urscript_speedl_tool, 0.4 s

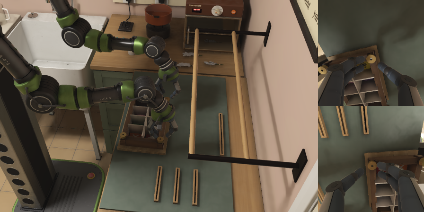R 17 977 861, -4 100 1, -99 -4 9, 30, tips 0 -24 146, 12 22 147, -12 23 147. L 43 978 1099, -4 100 2, 89 4 -46, 30, tips 0 24 145, 12 -23 147, -12 -23 146. Base. Camera 1091, 0 69 72, 100 -1 0

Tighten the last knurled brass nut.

speedl(in_tool([0.001, -0.001, 0.001, 0.00, 0.00, 0.00]), a=5) # right
rq_move(195) # right
set_thumb([0.000, 0.000, 0.000]) # right
set_index([0.000, 0.000, 0.000]) # right
set_middle([0.000, 0.000, 0.000]) # right
speedl(in_tool([0.000, 0.002, 0.001, 0.00, 0.00, 0.00]), a=5) # left
rq_move(194) # left
set_thumb([0.000, 0.000, 0.000]) # left
set_index([0.000, 0.000, 0.000]) # left
set_middle([0.000, 0.000, 0.000]) # left
set_base([-0.147, 0.013, -0.017])
